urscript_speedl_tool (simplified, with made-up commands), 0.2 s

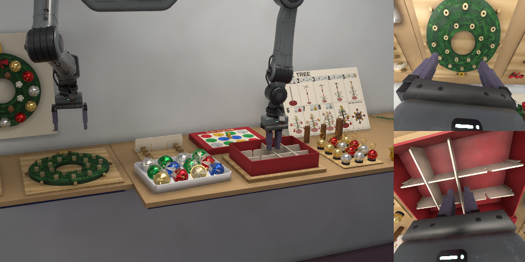R 296 737 2018, 0 100 0, -94 0 -34, 24. L -459 639 1952, 0 100 0, -98 0 -18, 94. Base. Camera 818, 0 32 95, 100 0 0

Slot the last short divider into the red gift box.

right: speedl(in_tool([-0.036, 0.041, -0.173, 0.01, 0.00, -0.08]), a=5)
right: rq_move(190)
left: speedl(in_tool([0.000, 0.000, 0.000, 0.00, 0.00, 0.00]), a=5)
left: rq_move(0)
set_base([0.000, 0.000, 0.00])
